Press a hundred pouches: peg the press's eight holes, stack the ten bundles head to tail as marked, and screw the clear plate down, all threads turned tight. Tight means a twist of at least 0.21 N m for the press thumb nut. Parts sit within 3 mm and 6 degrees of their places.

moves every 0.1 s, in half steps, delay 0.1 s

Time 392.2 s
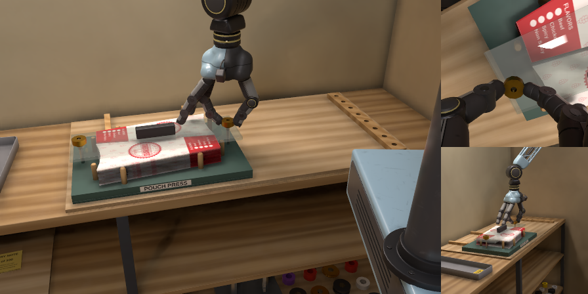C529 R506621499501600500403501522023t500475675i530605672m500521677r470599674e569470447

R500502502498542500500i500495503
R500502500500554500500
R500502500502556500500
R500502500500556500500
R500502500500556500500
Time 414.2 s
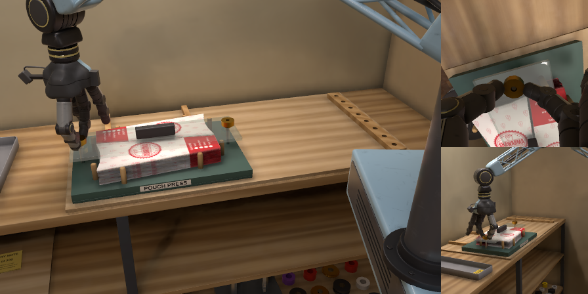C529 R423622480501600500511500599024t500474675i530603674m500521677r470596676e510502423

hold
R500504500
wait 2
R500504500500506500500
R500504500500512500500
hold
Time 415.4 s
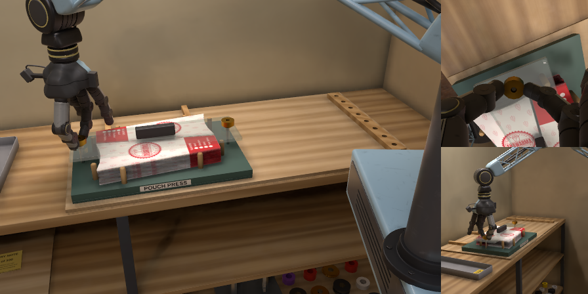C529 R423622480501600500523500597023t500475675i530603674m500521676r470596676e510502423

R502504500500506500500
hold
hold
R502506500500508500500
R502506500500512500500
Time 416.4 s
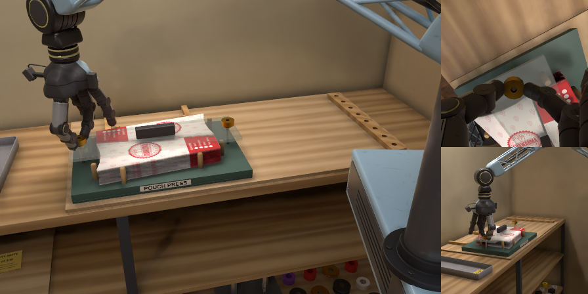C529 R423622480501600500529499596023t500475675i530603674m500521676r470596676e510502422

hold
Rt500518493m500474489r500499501
Rt500507498i500502499m500489497r500499500
Rt500499500i500501500m500500501r500501500
Rm500501500r500501500
Rt500499500
Ri500499500m500500499
Rt500498500i500503498m500503500r500504497
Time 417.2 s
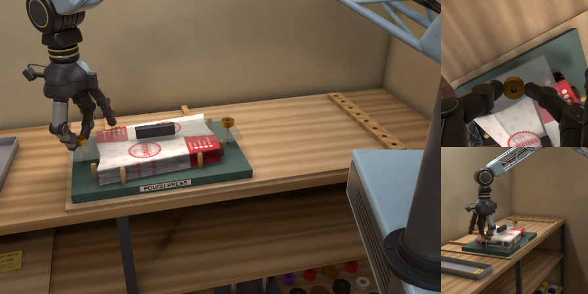C529 R423622480501600500529499596027t500473675i530603673m500523677r470597676e510502422

Rt500497500i500503499m500504500
Rt500497500i500501500
Ri500505497r500507497
Ri500505497r500507497
R502498500t500496500i500509494m500505500r500512493
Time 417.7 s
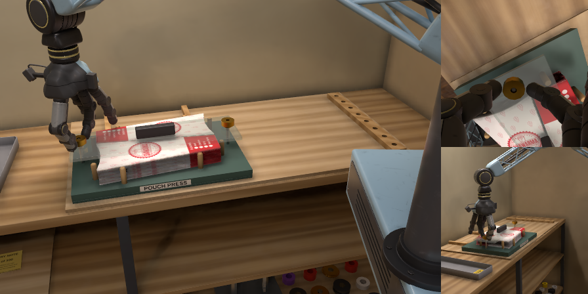C529 R423622480501600500530499596034t500470675i530606671m500527677r470603672e510502422

R502496500500502500500t500498500i500507495m500503501r500514490
R502476500t500495500i500513490m500506501r500514490
R500454500500502500500t500493501i500510492m500507501r500512491
R504424496500502500500t500490500i500509492m500510500r500507494
R509406489498504500500t500488500i500506495m500512500r500504497
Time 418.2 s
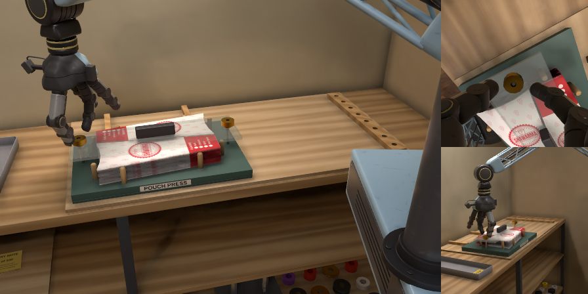C529 R423616480500600500531499595046t500464676i530620662m500534678r470622660e511500421

R518406475498520500500t500487500m500512500
R530420458500540500500t500488500m500511500r500504497
R539444443500552498500i500501499r500502498
R546456434498554498500
R550468430498554498500m500502500
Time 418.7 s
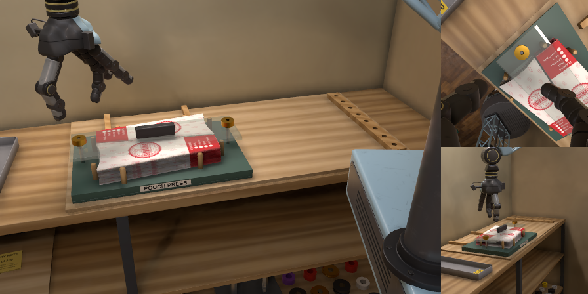C529 R430597470500600500556500583077t500449676i530624657m500549678r470624657e517484412

R552470430500556498500r500502498
R550470426500556498500
R550470428498554500500
R550472430498552500500
R550474434498552498500
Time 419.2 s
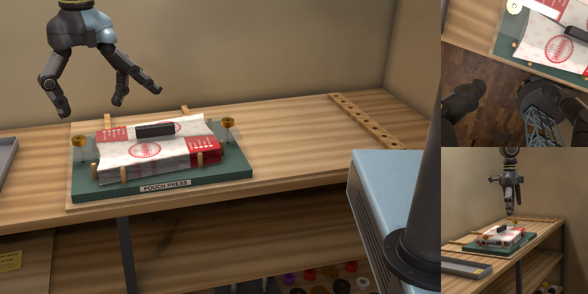C529 R442590453499600500588501548079t500448676i530625657m500550678r470622659e526468396

R539478443500542498500
R527484460500530498500
R516490479498516498500
R507496491498506498500
hold
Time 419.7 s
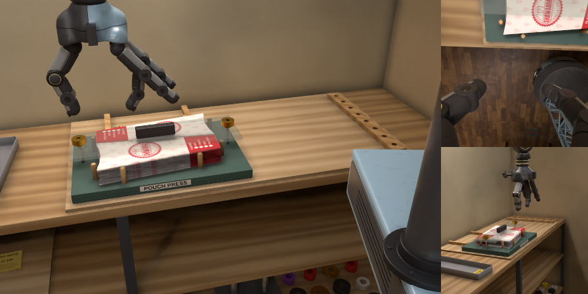C529 R450585442500600499598500521079t500448676i530625657m500550678r470623659e533460386

hold
R500500500500500500500
hold
hold
hold
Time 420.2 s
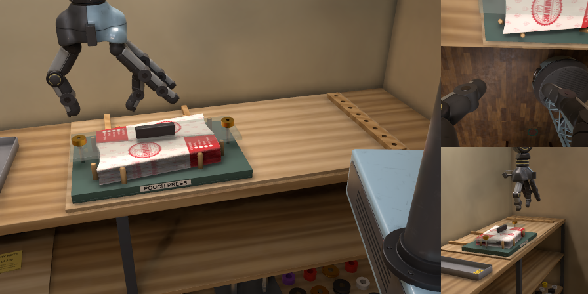C529 R450585442500600499598500521079t500448676i530625657m500550678r470623659e533460386

hold
hold
hold
hold
hold
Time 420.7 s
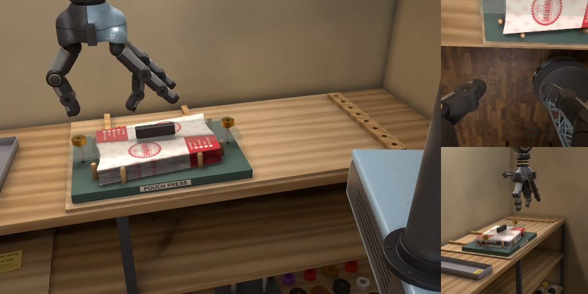C529 R450585442500600499598500521079t500448676i530625657m500550678r470623659e533460386

done
